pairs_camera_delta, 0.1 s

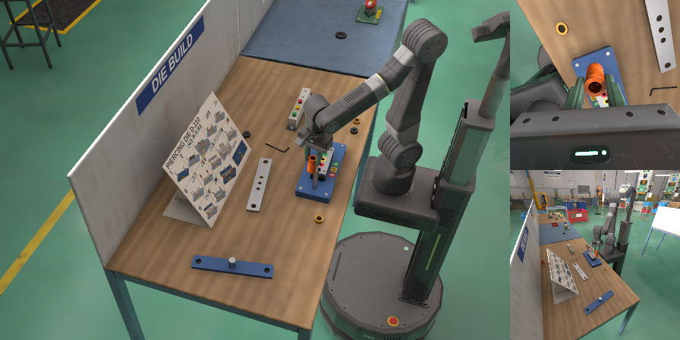R 198 -35 1830, 1 69 72, -83 -40 40, 31. Base. Camera 1493, -2 -70 -72

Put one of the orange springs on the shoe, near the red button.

position x=+16 y=-20 z=+8 rotation rx=+0.2 ry=+0.2 rz=-0.1 grip=-31 | base forward=+0 left=+0 turn_left=+0.0
